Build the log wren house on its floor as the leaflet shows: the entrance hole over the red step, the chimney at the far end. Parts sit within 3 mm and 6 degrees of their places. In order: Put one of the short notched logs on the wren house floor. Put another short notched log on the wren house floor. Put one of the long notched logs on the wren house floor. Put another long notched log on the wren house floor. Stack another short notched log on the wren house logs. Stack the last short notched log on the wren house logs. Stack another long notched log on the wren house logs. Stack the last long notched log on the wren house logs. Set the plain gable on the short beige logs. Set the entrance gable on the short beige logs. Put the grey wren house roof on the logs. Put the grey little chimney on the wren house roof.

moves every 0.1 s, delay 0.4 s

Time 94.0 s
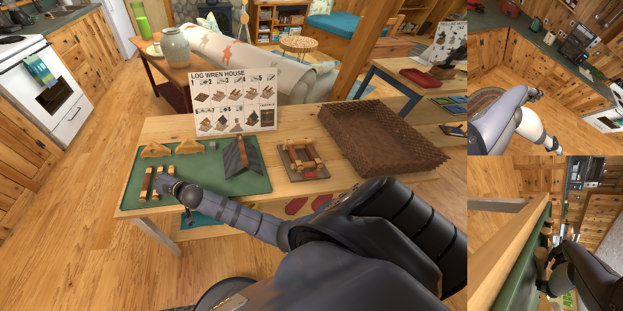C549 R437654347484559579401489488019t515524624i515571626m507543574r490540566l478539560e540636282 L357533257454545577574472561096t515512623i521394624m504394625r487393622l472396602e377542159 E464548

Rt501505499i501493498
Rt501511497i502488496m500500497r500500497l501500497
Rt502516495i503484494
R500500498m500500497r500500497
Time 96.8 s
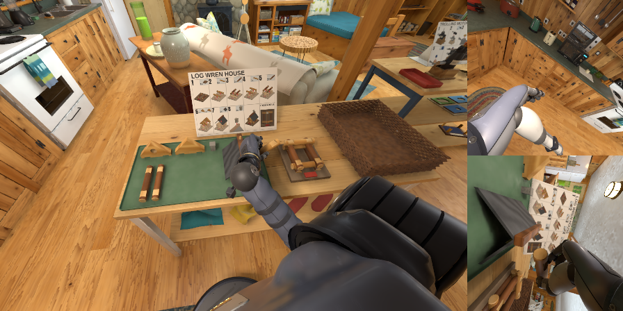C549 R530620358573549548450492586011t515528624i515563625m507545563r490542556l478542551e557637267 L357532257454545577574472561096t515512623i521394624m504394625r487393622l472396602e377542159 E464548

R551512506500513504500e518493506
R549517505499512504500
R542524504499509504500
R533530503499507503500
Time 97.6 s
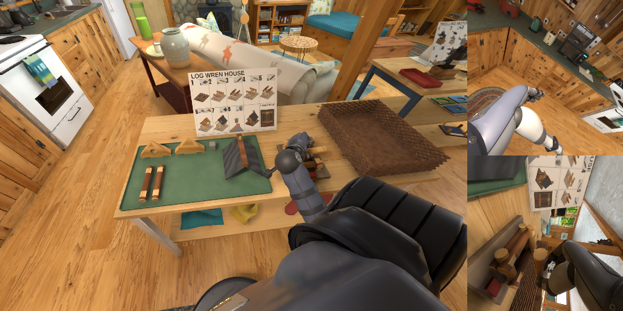C549 R574630363580558518486489598011t515528624i515563625m507545563r490542556l478542551e570634261 L357533256454545577575472561096t515512623i521394624m504394625r487393622l472396602e377542159 E464548

R498501498
hold
hold
hold
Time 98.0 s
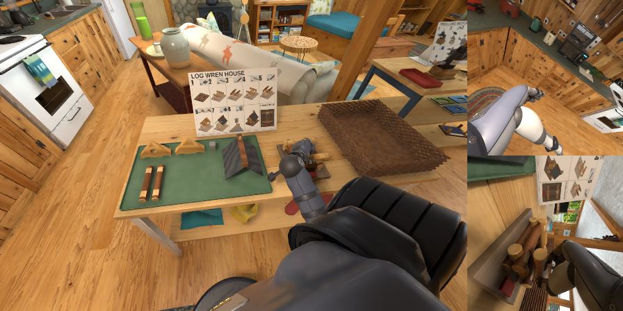C549 R578638364579559516488489599011t515528624i515563625m507545563r490542556l478542551e571634257 L357533256454545577574472561096t515512623i521394624m504394625r487393622l472396602e377542159 E464548

hold
R498500499
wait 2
R499500498
hold
R499502498499501500500
R499506499498502499500
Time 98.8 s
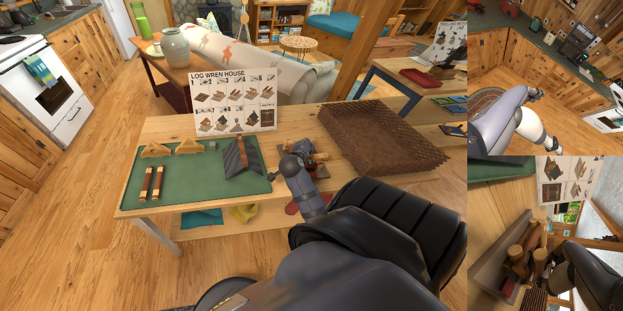C549 R578638364579559516488489599011t515528624i515563625m507545563r490542556l478542551e570634257 L357533257454545577574472561096t515512623i521394624m504394625r487393622l472396602e377542159 E464548

R499509500497501499500
R499510499
R499508498500500500500
R499507497
R499506498
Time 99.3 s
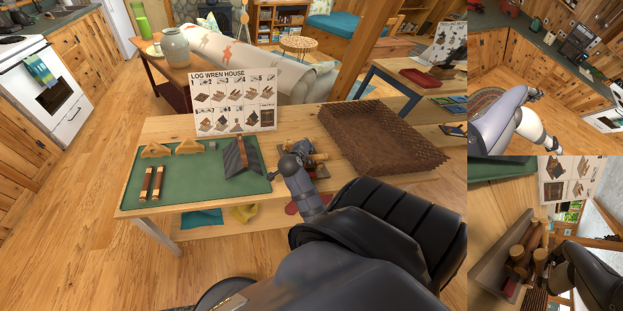C549 R578639364580559513490491599011t515528624i515563625m507545563r490542556l478542551e570634258 L357533257454545577574472561096t515512623i521394624m504394625r487393622l472396602e377542159 E464548

R498505498
R498503498
R499502498
hold
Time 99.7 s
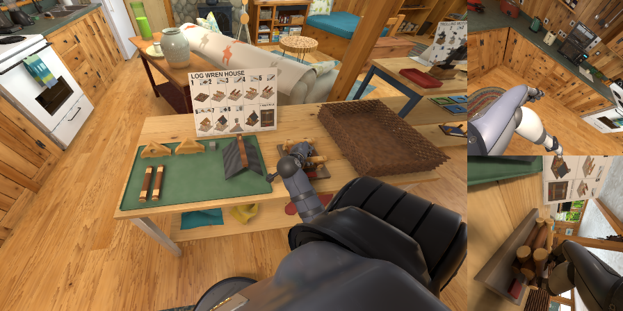C549 R578643364580559512490492599011t515528624i515563625m507545563r490542556l478542551e569634258 L357533257454545577574472561096t515512623i521394624m504394625r487393622l472396602e377542159 E464548

hold
hold
hold
hold
hold
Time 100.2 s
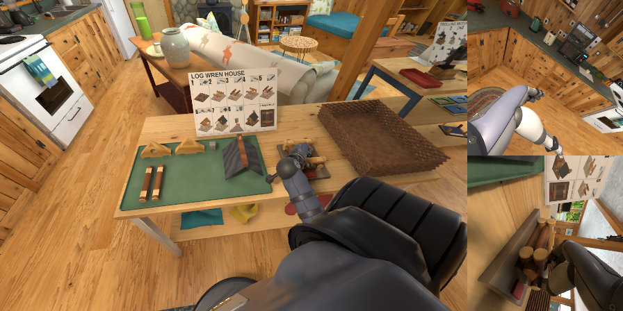C549 R578644364580559513490492599011t514528624i515564625m507545563r490542556l478542551e569634257 L357533257454545577574472561096t515512623i521394624m504394625r487393622l472396602e377542159 E464548

R500502498t501509498i501493498
Rt500499500i500499500
Rt500498500i500501500
Rt500497500i500502500
Rt500497500i500503500
R498498498t500497500i500503500
R495488498500499500500i500503500m500499503r500499502l500499501
R490478497500497498500t501499500m500499506r500497503l501497503
R478471495499493496500r500499506l500499504e505498526
R465469493498490495500i500501500m499500506r500500504l500499503
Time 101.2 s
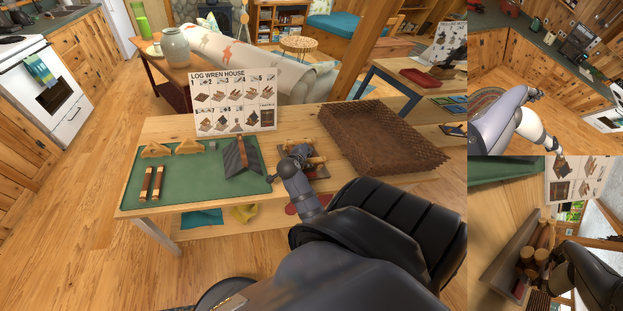C549 R578644364580559513490492599016t514525624i515567625m507545563r490542556l478542551e569634257 L357533257454545577574472561096t515512623i521394624m504394625r487393622l472396602e377542159 E464548

R455474492498487494500m499500505r500500503l500501504
R448480491497485494500m500500505r500500502l501499504
R445486490497484495500m500500502r500500502l501499504
R444490490497484496500m500500502r500500502
